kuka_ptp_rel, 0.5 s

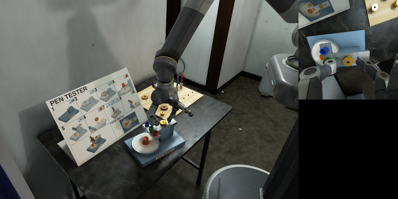R joints -18 46 -3 109 -2 28 142, 548 139 130, 0 0 -100, -73 -68 0, 39, tips 0 -32 175, 30 123 158, 0 31 178, -30 124 157. Torso joints 873. Base. Camera 368 853 745, 27 -78 -57, -95 -32 -1

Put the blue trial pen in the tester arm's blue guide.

PTP_REL {A1 3.76, A2 -8.23, A3 -2.98, A4 3.43, A5 -0.91, A6 5.43, A7 -4.34}
GRIP(28.2)
SET_thumb({thumb_x 0.0, thumb_y 6.0, thumb_z 0.1})
SET_middle({middle_x 0.0, middle_y -8.8, middle_z -0.3})
